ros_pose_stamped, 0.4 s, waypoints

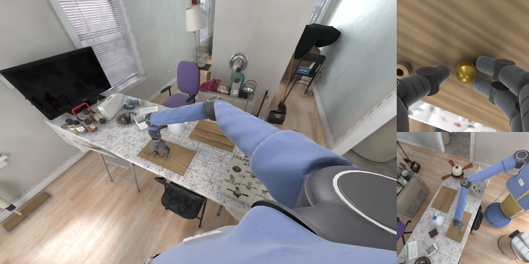R 830 -7 780, -1 0 -100, -40 -92 0, 32, tips 0 -28 176, 15 26 178, -15 26 178. Base. Head -23 46. Camera 134 -35 1697, 64 -27 -72, -39 -92 0
pose: {position: {x: 0.8302, y: -0.0065, z: 0.7798}, orientation: {x: 0.979, y: -0.203, z: -0.004, w: 0.000}}
gripper: {position: 0.0317}
thumb: {thumb_x: 0.0000, thumb_y: -0.0282, thumb_z: 0.1763}
index: {index_x: 0.0152, index_y: 0.0261, index_z: 0.1778}
middle: {middle_x: -0.0152, middle_y: 0.0260, middle_z: 0.1777}
base: {forward: 0.0000, left: 0.0000, turn_left: 0.000}
head: {pan: -0.399, tilt: 0.799}

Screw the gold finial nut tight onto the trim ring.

pose: {position: {x: 0.8305, y: -0.0065, z: 0.7803}, orientation: {x: 0.979, y: -0.203, z: -0.004, w: 0.000}}
gripper: {position: 0.0119}
thumb: {thumb_x: 0.0000, thumb_y: -0.0194, thumb_z: 0.1763}
index: {index_x: 0.0152, index_y: 0.0179, index_z: 0.1779}
middle: {middle_x: -0.0152, middle_y: 0.0181, middle_z: 0.1778}
head: {pan: -0.397, tilt: 0.799}
